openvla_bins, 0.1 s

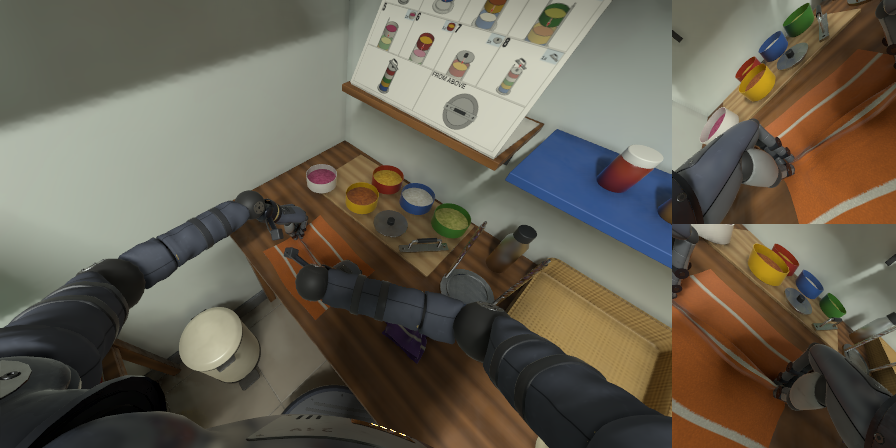R 17 170 731, -1 62 79, 71 -55 44, 0, tips 15 39 125, 22 51 126, 4 50 125, -12 47 122, -27 49 109. L -120 36 836, 0 62 79, -82 45 -35, 0, tips 15 -38 125, 22 -52 126, 4 -52 126, -13 -47 122, -28 -49 109. Base. Head 8 52. Camera 696, 0 -62 -79

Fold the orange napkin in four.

128 128 128 128 128 128 0 128 128 128 128 128 128 128 128 128 128 128 128 128 128 128 128 128 128 128 128 128 0 128 128 128 128 128 128 128 128 128 128 128 128 128 128 128 128 128 128 128 128
